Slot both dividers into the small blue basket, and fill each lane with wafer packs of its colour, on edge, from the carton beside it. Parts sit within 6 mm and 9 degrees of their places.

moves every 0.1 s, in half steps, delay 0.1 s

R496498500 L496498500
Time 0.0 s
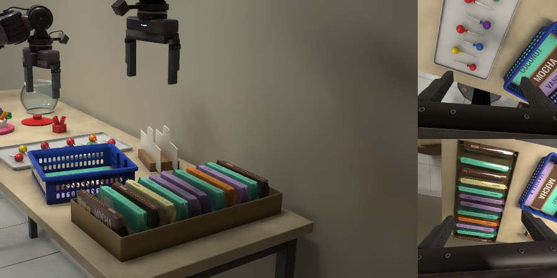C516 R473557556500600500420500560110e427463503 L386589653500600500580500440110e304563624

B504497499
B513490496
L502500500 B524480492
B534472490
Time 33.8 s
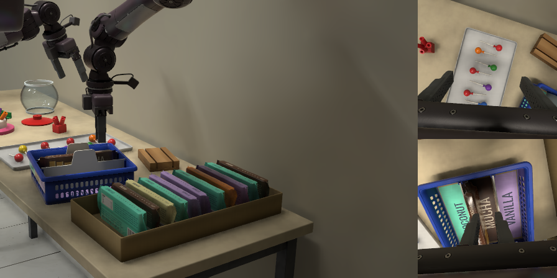C516 R436609609500600500530500405024e483505563 L400583687529593524574493433110e320566619

R545502383500552500500
R543502383500550500500
R541502383500550500500
R543502383498550500500
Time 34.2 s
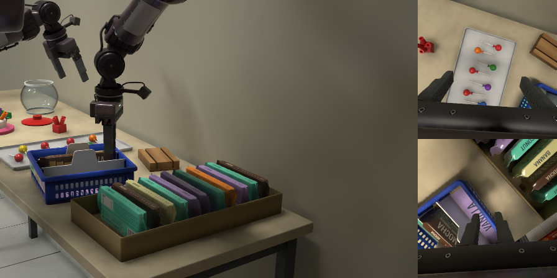C516 R446609583500600501492501400024e482500530 L401583686529593524574494433110e320566619

R543502383498550500500
R545502383500550498500
R545502383500550498500
R543502383498550500500
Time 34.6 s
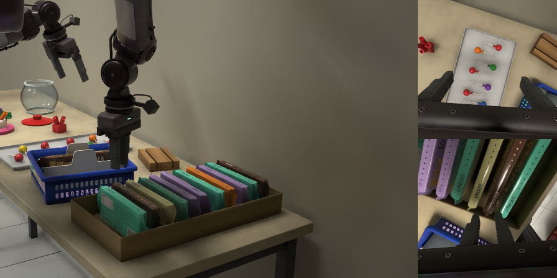C516 R456609558500600500455500411024e464493498 L401583686529593524574494433110e320566619

R541502387498548500500
R537500405500542500500
R526500431500530498500
R513500460500518498500
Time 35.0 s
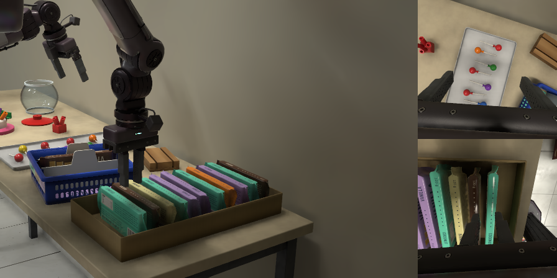C516 R466610534500600500426500432024e446486485 L401583686529593524574494433110e321566619

R504498484
hold
hold
hold
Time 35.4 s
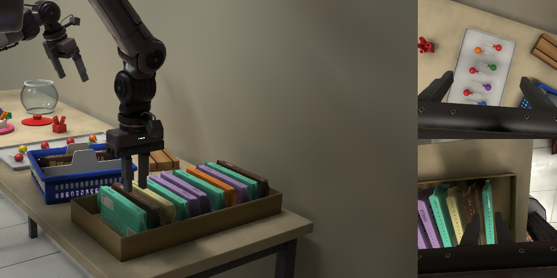C516 R468610528500600500421500439024e443485483 L401583686529593524574494433110e321566619

hold
R496514500500502500500
R496530500
R498540500500502500500
R498542500e543510525
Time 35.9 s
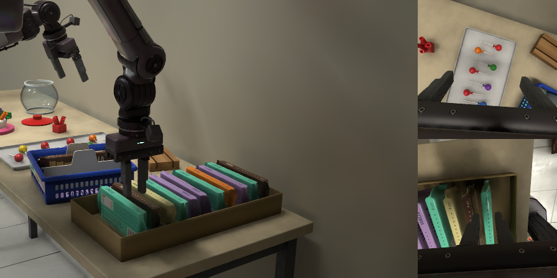C516 R468613528500600500421500439024e446486485 L401583686529593524574494433110e320566619

R496536500e543506527
R496526500500500500491e533504523
R496512500e518504513
hold
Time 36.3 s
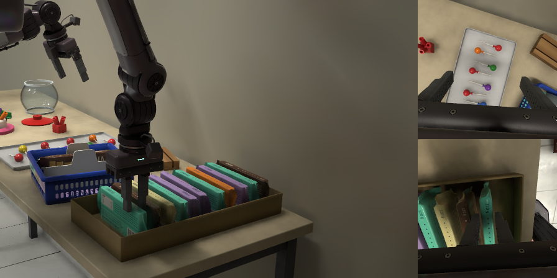C516 R468622528500600500420500440024e455488490 L401583686529593524574494433110e320566619

hold
hold
hold
R498494500
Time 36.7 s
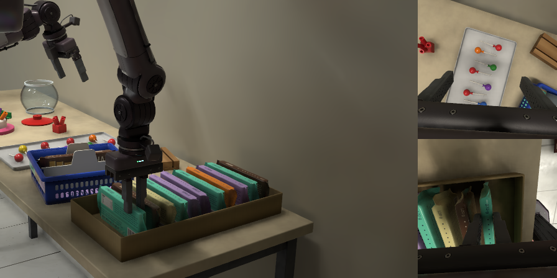C516 R468622528500600500420500440018e455488490 L401583686529593524574494433110e320566619

R498476500
R498452500
R498422500
R496402504e431466466
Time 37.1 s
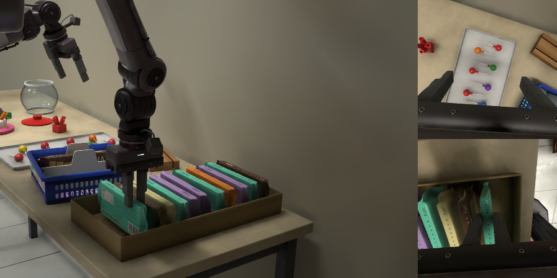C516 R468617528500600500420500440018e451486488 L401583686529593524574494433110e320566619

R489396520500494500500e439474474
R481404541500486500500e462484487
R470440573500474500500e514504506
R459476601500464500500e565528528
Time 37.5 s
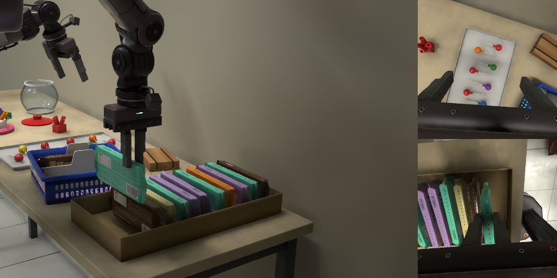C516 R466596532500600500423500436018e438479482 L400583686529593524574494433110e320566619

R455492615500460500500e593542545
R453496617500458500500
R451496615502458502500
R451496613502458502500
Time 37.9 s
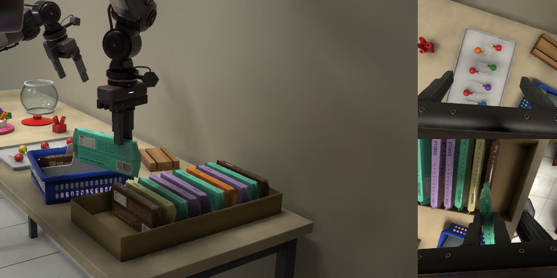C516 R457592556501600499446500416018e457487492 L401583686529593524574494433110e321567619

R451494615502460500500
R451494615500460500500e586552651
R451496615500458500500e565542662
R451496617502458502500e543518665
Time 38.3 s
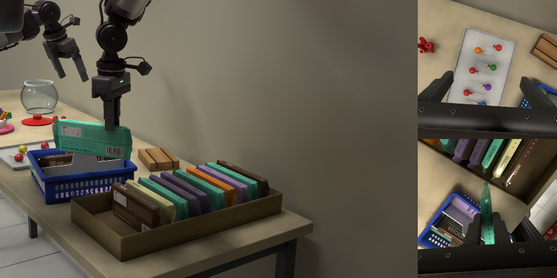C516 R447592581500600500474500403018e478500520 L401583686529593524574494433110e320566619

R449496615502458502500e525486673
R449494613500458500500e509458676
R451494611500460500500e485456664
R453494613502460500500e468460643
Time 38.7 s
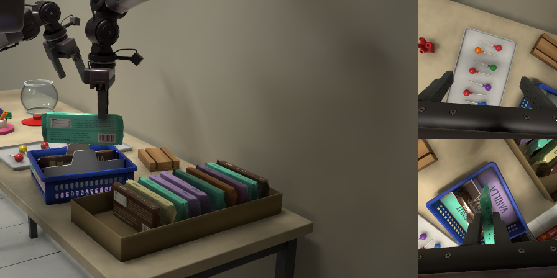C516 R437591607500600500506500400018e485498558 L401583686529593524574494433110e320567619

R453494609502460500500e458476623
R455496601502462500500e455486605
R464496577500470502500e460498575
R476494553502480502500
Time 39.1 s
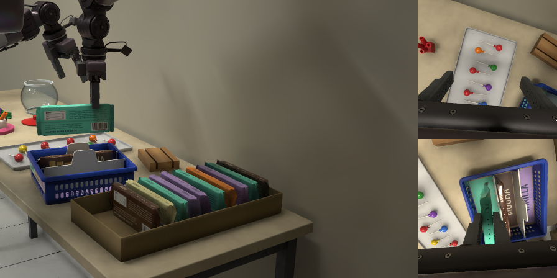C516 R427591631500600500536500407018e476492586 L400584687529593524574494433110e320567619

R489498524502490500500
hold
R500498498
hold
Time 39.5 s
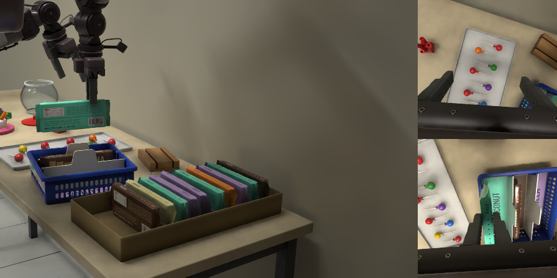C516 R424591638500600500545500411018e473492593 L400583687529593524574494433110e320566619

hold
hold
R500498498
hold
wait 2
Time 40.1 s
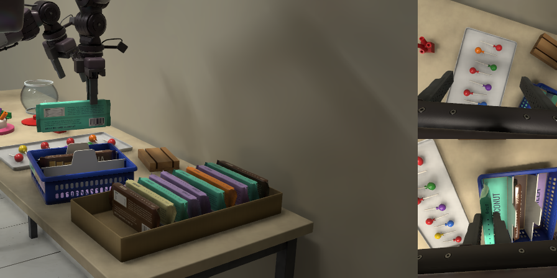C516 R424591638500600500544500410018e473492592 L400583687529593524574494433110e320566619

R494520494
R488544492
R490564492
R494572496
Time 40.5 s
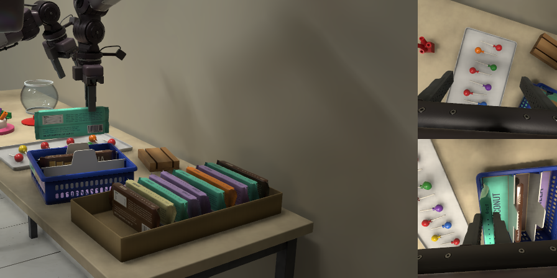C516 R423597638500600500544500410018e472495593 L400583687529593524574494433110e320566619

R496574496
R498570498
R498560500e484532512
R496548502
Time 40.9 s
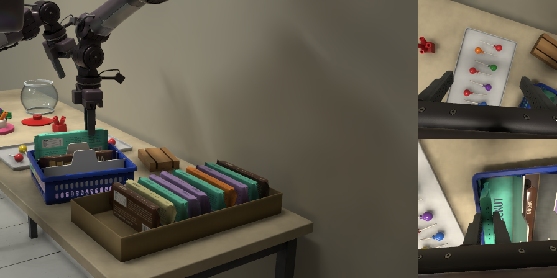C516 R422614637500600500544500410018e469505595 L401583687529593524574494433110e320566619

R496536502
R498526500
R500512500
R498504498500500502500
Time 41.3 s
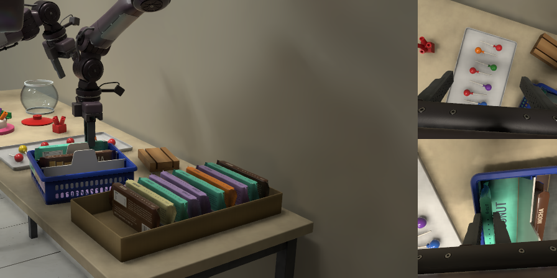C516 R422622638500600500544500410018e467510597 L400583687529593524574494433110e320566619

R498498498
hold
hold
hold
R498500498500500500507
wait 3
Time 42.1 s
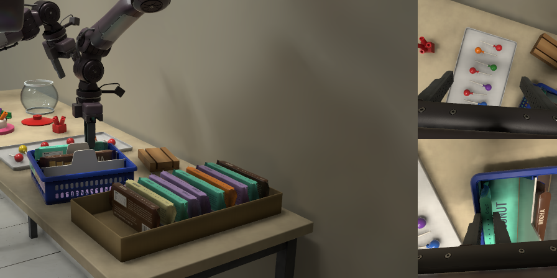C516 R422622638500600500544500410018e467510596 L400583687529593524574494433110e320566619

hold
R500498498
R500486498
R500466498
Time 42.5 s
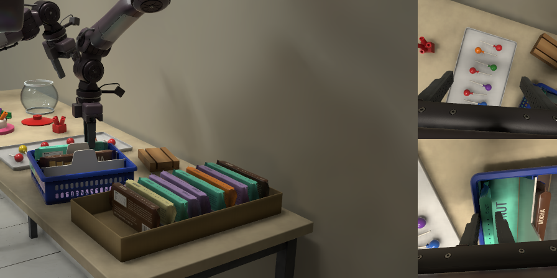C516 R422622638500600500544500410025e467510596 L400583687529593524574494433110e320566619

R506448484500504498500
R521436457500516498500
R534448429500526500500
R545474407500534500500e550480415
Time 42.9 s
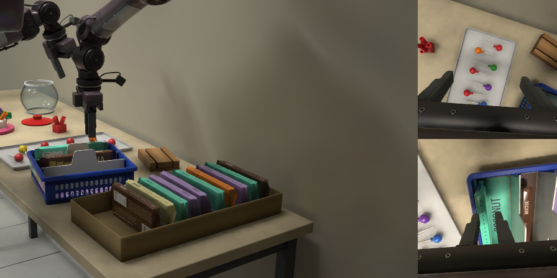C516 R424612634500600500540500408025e472504592 L400583687529593524574493433110e320566619

R553494395500538500500e547488399
R553502393500540500500e541490389
R551502393498540500500
R549502395498540500500
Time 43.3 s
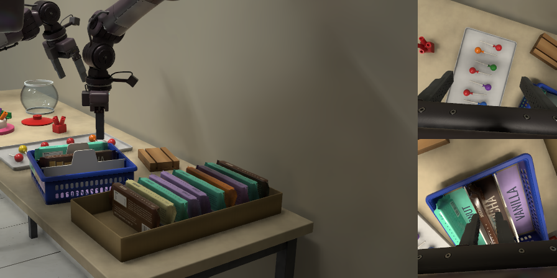C516 R435609612500600500512500401025e482501570 L401583686529593524574494433110e320566619

R549502395500540500500e506498354
R551502395500540500500e490498344
R551502395500540500500e472492345
R551500395500540500500e454486349
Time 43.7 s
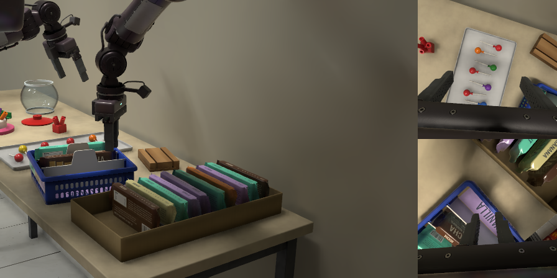C516 R447609589500600500482500402025e484500538 L401583686529593524574494433110e320566619

R551500395500538500500e440478362
R551502393498538500500e431476378
R551502395498540500500
R551500397500540498500
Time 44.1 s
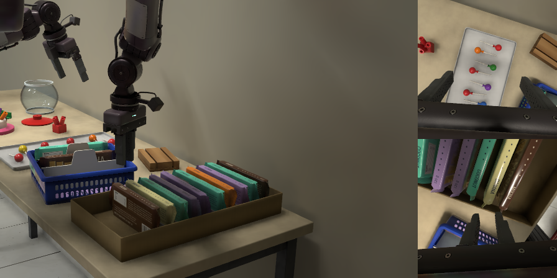C516 R458610566499600500453500412025e471496507 L401583686529593524574494433110e320566619

R549500397500540498500
R547500399500538500500
R540500417500532500500e449484463
R528500441498522500500e469494479
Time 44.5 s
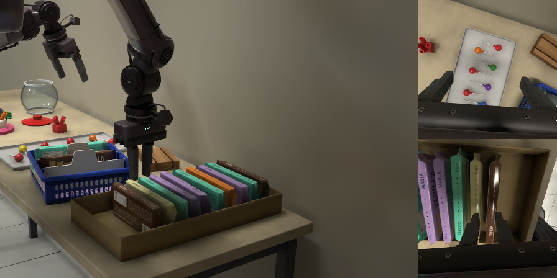C516 R470610543500600501429500430025e454490490 L401583686529593524574494433110e320566619

R515500466498512500500e482498489
R506498486500506498500
R500498498500502498500
hold
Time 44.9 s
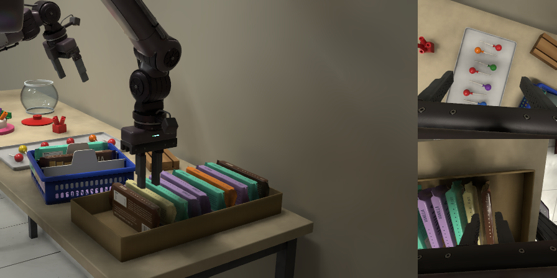C516 R474610535500600500421500438025e449489486 L401583686529593524574494433110e321567619

hold
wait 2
R496498502
hold
hold
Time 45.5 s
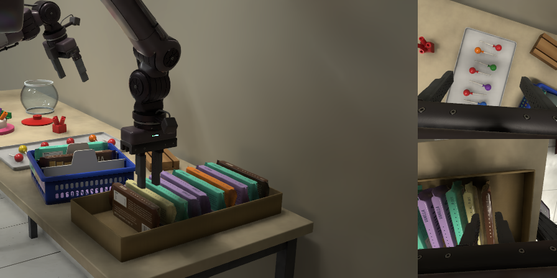C516 R474610535500600500421500439025e449489486 L401583686529593524574494433110e321567619

hold
R498512500
R498528498
R498540498500498500500
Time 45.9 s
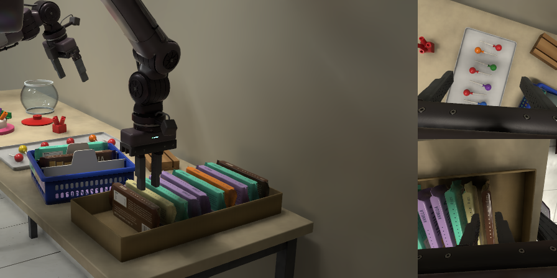C516 R474612535500600500421500438025e450489487 L401583686529593524574494433110e321567619

R498542500e541506529
R496536500e537502529
R496526500500500500490e527504523
R496512500
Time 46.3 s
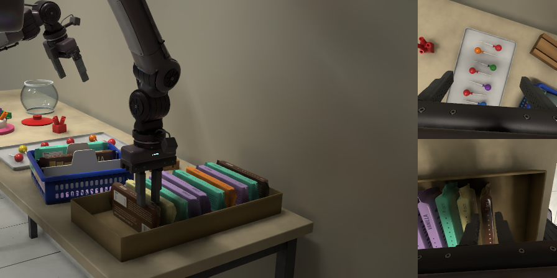C516 R474621535500600500422500438025e458490493 L401583686529593524574494433110e320566619

hold
hold
R498494500
R498476500
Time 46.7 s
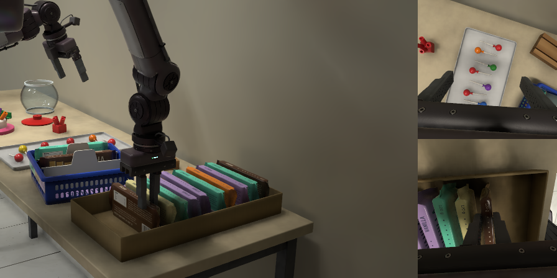C516 R474622535500600500422500438018e459491494 L401583686529593524574494433110e320566619

R498452500
R498424500
R496404502
R490396516500494500500
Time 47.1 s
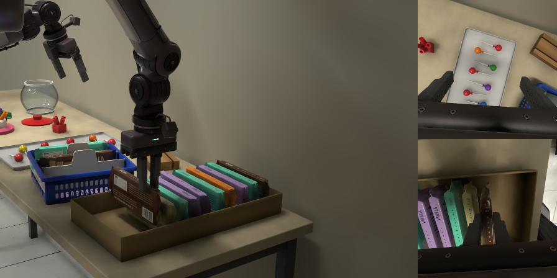C516 R474610535500600500422500438018e453487489 L401583686529593524574494433110e320566619

R481402535500484500500e466490483
R466436567498468498500e506508502
R455472595498454498500
R449490609498446500500
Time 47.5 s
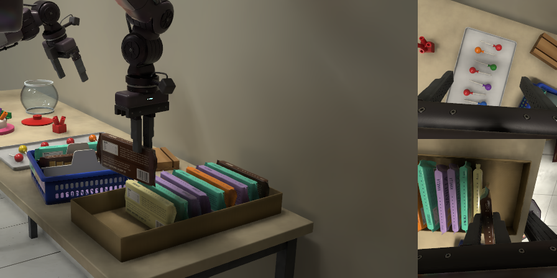C516 R469593545501600499434500425018e446485485 L400583686529593524574494433110e321566619

R447496611498446500500
R445496608500448498500
R443494606502448498500
R443494608500446498500
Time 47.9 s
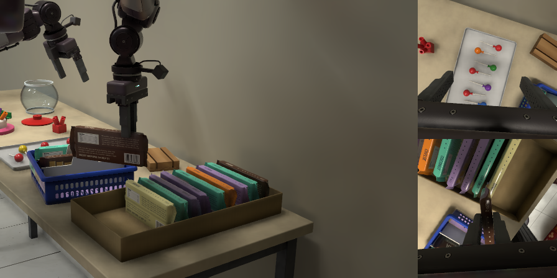C516 R458592570503600499470500405018e467493501 L401583687529593524574494433110e321567619

R447494611500446498500e572538650
R447494611502448498500e554522656
R445494610502448498500e537498663
R445494606502448498500e517476667
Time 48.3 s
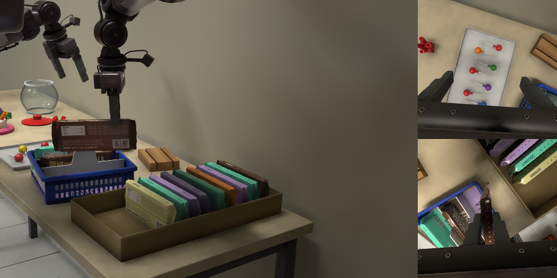C516 R447591594505600501510500401018e483501532 L401583686529593524574494433110e320567619

R449494599502452498500e502460656
R460496573500462498500e491464618 Le504498502
R473494549500474500500e488478568
R483496524502488500500
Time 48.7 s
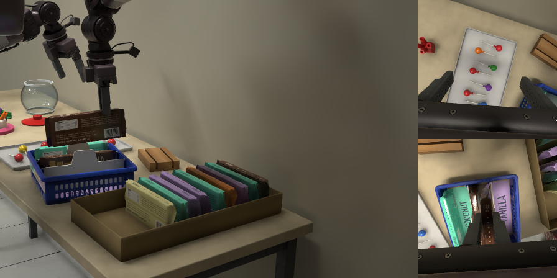C516 R437590613506600502542499409018e484494565 L401583687529593524574494433110e321568620

hold
hold
R500498500
R498502500
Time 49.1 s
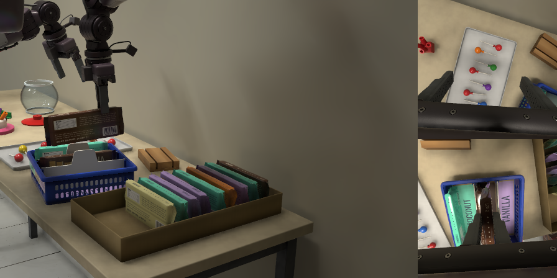C516 R436590615506600503545500411018e483493569 L401583686529593524574494433110e320567619

R490518496
R484536492
R486554492
R490568496
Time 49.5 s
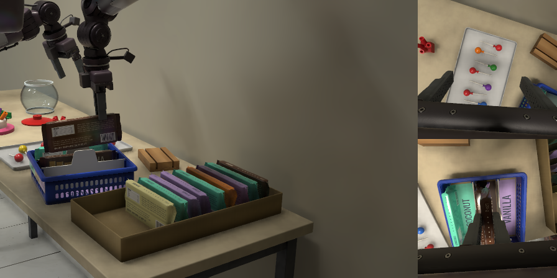C516 R434596614506600503545500410018e483496570 L401583687529593524574494433110e320567619

R494570496
R496564498
R496554502
R496542504
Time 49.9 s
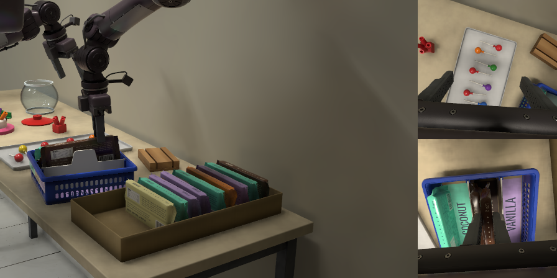C516 R434612614506600503544500410018e481505572 L401583687529593524574494433110e320567619

R496532502
R496524500e494508510
R498512500
hold
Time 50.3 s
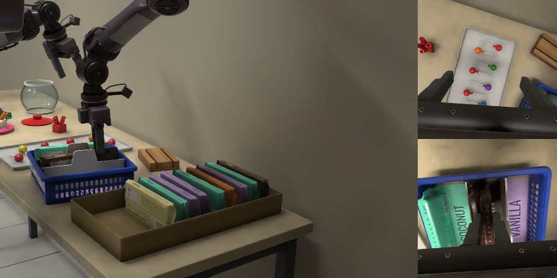C516 R433619614506600503545500410018e479509574 L401583687529593524574494433110e320566619

hold
hold
R498498498500500500507
hold
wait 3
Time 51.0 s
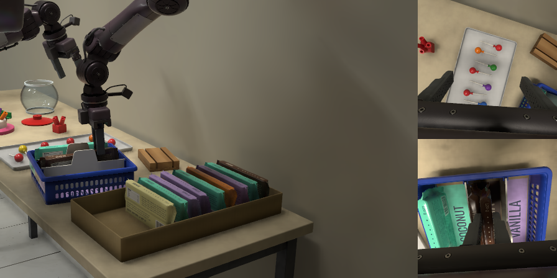C516 R433619614506600503545500410018e479509574 L401583687529593524574494433110e320566619

hold
R498488500500500502500
R496468500498500506500
R508454484496508508500
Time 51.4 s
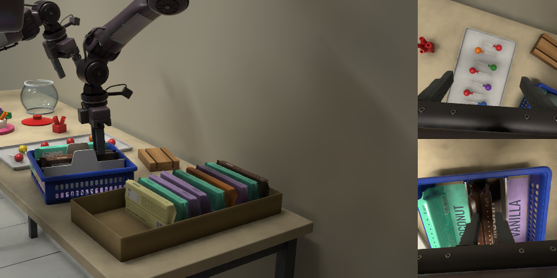C516 R433618614506600503545500410025e480509574 L401583687529593524574494433110e320566619

R529450457496522508500
R548462433498536506500
R562484416500546504500
R569500408500550502500
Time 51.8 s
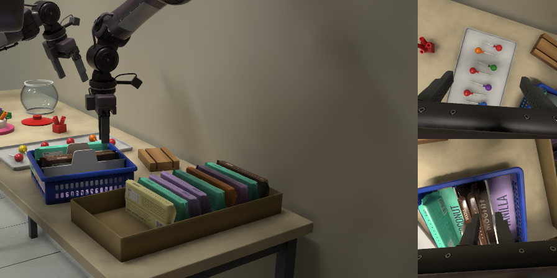C516 R439608607500600500530500405025e484503560 L400583687529593524574493433110e320566619

R571504406498552500500e492480370
R569502408498552500500e478480375
R569502412500552500500e465480381
R571502410500552498500
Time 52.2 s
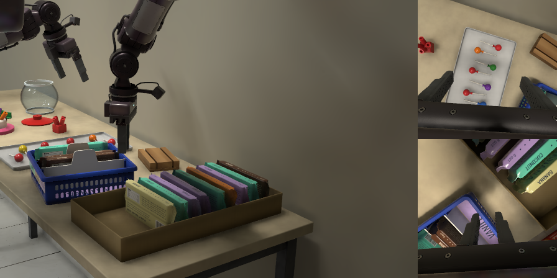C516 R455609586499600500491500400025e482498530 L401583686529593524574494433110e320566619

R571500410500550498500
R569502408498550500500
R569502410498550500500
R569500412500550498500
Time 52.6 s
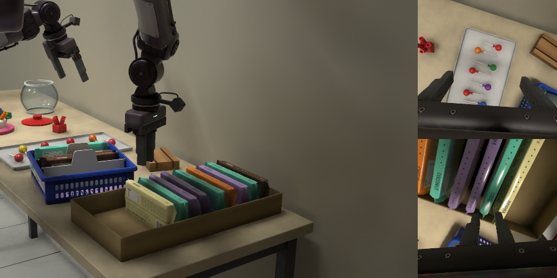C516 R471609566499600500453500412025e471495506 L401583686529593524574494433110e320566619

R564500416500548498500
R554500428500542500500
R539500449500530500500
R521500471500516500500e488502492
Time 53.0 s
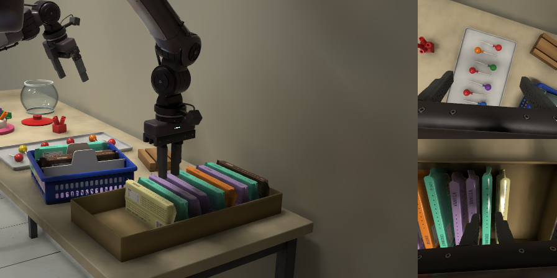C516 R485610548500600501425500434025e461493495 L401583686529593524574494433110e320566619

R506498490e496504498
R500498500498502498500e500504500
hold
R496498500
